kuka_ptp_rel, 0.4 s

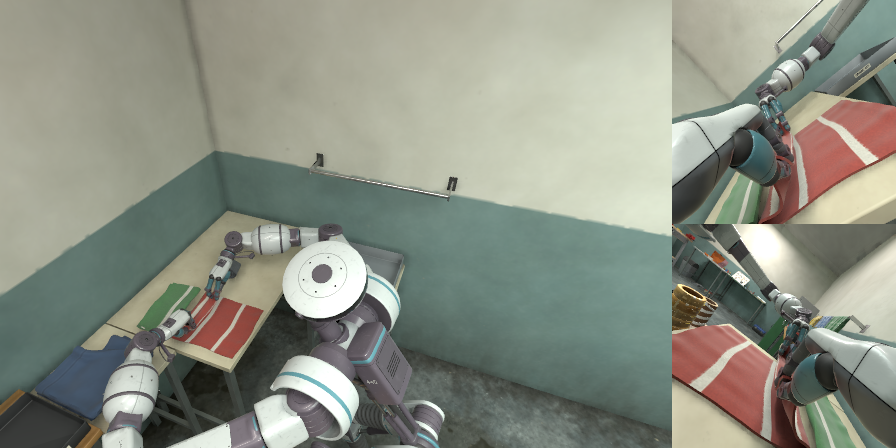R joints 109 51 -76 85 143 -64 -84, 772 -143 865, 3 50 -87, -15 86 49, 0, tips 20 50 154, 31 63 154, 3 62 155. L joints 113 50 -84 100 133 -37 -65, 752 35 866, 15 -47 -87, -5 87 -48, 0, tips 18 -48 153, 31 -63 155, 3 -63 155. Torso joints 292. Base. Camera -185 651 2093, 34 -73 -59, -90 -43 1

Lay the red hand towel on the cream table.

R: PTP_REL {A1 -1.10, A2 1.57, A3 -1.02, A4 2.73, A5 -0.36, A6 0.10, A7 1.34}
L: PTP_REL {A1 -0.20, A2 1.32, A3 -2.32, A4 3.30, A5 -0.94, A6 2.18, A7 3.02}
